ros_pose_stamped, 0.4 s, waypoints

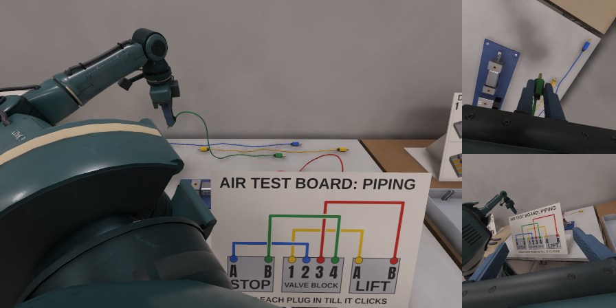R 352 -298 335, 20 98 -10, 96 -21 -16, 110. L 236 629 223, 7 8 -99, 40 91 10, 17. Base. Head 55 40. Camera 77 70 543, 43 63 -64, 82 -57 0
right_pose: {position: {x: 0.3522, y: -0.2980, z: 0.3352}, orientation: {x: -0.612, y: -0.422, z: -0.481, w: 0.465}}
right_gripper: {position: 0.1100}
left_pose: {position: {x: 0.2361, y: 0.6285, z: 0.2235}, orientation: {x: 0.206, y: 0.977, z: 0.046, w: 0.025}}
left_gripper: {position: 0.0172}
base: {forward: 0.0000, left: 0.0000, turn_left: 0.000}
head: {pan: 0.968, tilt: 0.697}

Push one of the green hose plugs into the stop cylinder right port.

right_pose: {position: {x: 0.3522, y: -0.2980, z: 0.3351}, orientation: {x: -0.612, y: -0.422, z: -0.481, w: 0.465}}
left_pose: {position: {x: 0.2941, y: 0.5062, z: 0.1842}, orientation: {x: 0.146, y: 0.957, z: -0.012, w: 0.250}}
left_gripper: {position: 0.0002}
base: {forward: 0.0001, left: 0.0000, turn_left: 0.000}
head: {pan: 0.966, tilt: 0.697}
